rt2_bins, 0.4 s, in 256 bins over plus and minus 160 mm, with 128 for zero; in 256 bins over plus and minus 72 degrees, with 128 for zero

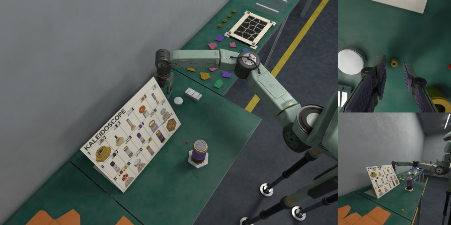R 864 43 37, 0 0 -100, 98 22 0, 28. Base. Camera 357 626 1088, 34 -40 -85, -80 -61 -3

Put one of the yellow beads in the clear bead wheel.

0 128 128 119 128 128 128 195 128 128 128
